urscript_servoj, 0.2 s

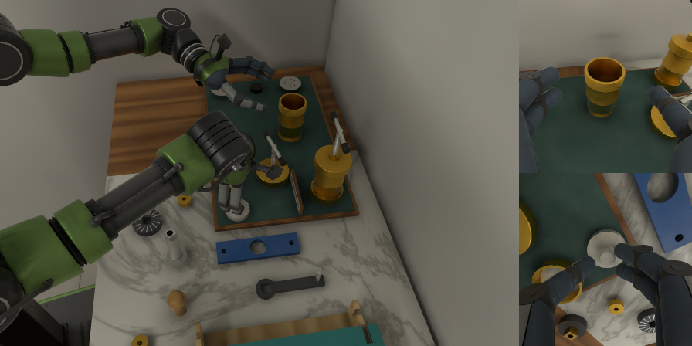R joints -23 -1 93 23 -58 143, 468 -17 59, 0 0 -100, -59 -80 0, 19, tips 0 -19 146, 12 17 147, -12 17 147. L joints 19 1 80 75 -85 5, 592 184 139, 84 -42 -34, -45 -89 0, 90, tips 0 54 146, 12 -53 147, -12 -53 147. Torso joints 763. Base. Camera 344 -478 720, 22 59 -78, 94 -33 1
servoj([-0.4005, -0.0181, 1.6223, 0.3965, -1.0152, 2.4993]) # right
rq_move(216) # right
set_thumb([0.000, -0.019, 0.146]) # right
set_index([0.012, 0.017, 0.147]) # right
set_middle([-0.012, 0.017, 0.147]) # right
servoj([0.3258, 0.0150, 1.3879, 1.3153, -1.4775, 0.0813]) # left
rq_move(73) # left
set_thumb([0.000, 0.054, 0.146]) # left
set_index([0.012, -0.053, 0.147]) # left
set_middle([-0.012, -0.053, 0.147]) # left
set_torso([0.763])
set_base([0.000, 0.000, 0.0000])

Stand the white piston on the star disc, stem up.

servoj([-0.4014, -0.0153, 1.5776, 0.4063, -0.9749, 2.4809]) # right
rq_move(236) # right
set_thumb([0.000, -0.014, 0.146]) # right
set_index([0.012, 0.011, 0.147]) # right
set_middle([-0.012, 0.011, 0.147]) # right
rq_move(72) # left
set_index([0.012, -0.053, 0.146]) # left
set_base([0.000, 0.000, 0.0001])
